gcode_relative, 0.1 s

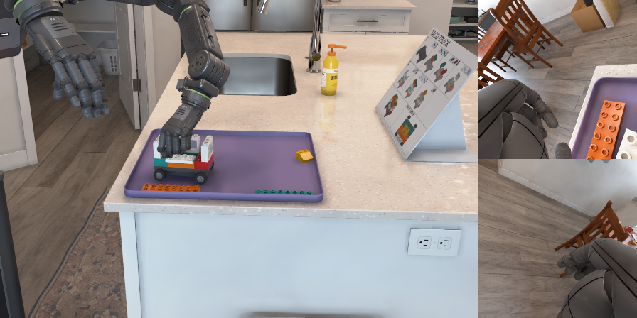R 576 -81 338, 0 0 -100, 100 0 0, 81, tips 13 -10 103, 18 89 104, 3 90 105, -11 90 102, -24 88 86. L 395 272 89, 0 1 -100, -2 100 1, 10, tips 14 -24 90, 14 -55 91, 5 -36 62, -8 -34 56, -18 -33 50. Base. Camera 1247 -535 588, -59 70 -40, 76 64 1

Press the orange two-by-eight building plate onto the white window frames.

T2 G91 G1 X-2.4 Y-1.0 Z-5.7 A0.4 B0.1 C-7.2 S9.7
